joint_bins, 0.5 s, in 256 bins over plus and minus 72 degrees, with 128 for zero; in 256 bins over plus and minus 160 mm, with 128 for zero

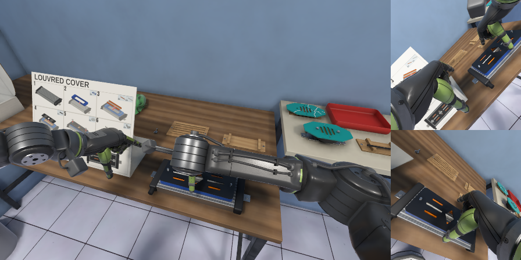R joints 76 -1 -84 99 39 -102 92, 431 114 77, 1 0 -100, 100 -1 1, 70, tips 15 -12 123, 15 104 124, 6 44 77, -10 41 66, -21 39 60. L joints 46 104 -55 136 68 -29 30, 382 318 123, 21 -10 -97, -92 33 -23, 71, tips 15 12 123, 15 -105 124, 6 -43 74, -10 -40 66, -21 -39 60. Torso joints 328. Base. Camera 103 27 527, 73 21 -64, 28 -96 0

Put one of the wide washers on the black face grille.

130 132 131 132 131 129 123 129 128 141 128 128 116 129 128 128 127 128 128 128 128 128 128 127 114 135 124 132 117 119 142 128 117 129 128 139 129 128 128 128 128 128 128 128 128 128 128 128 128 128
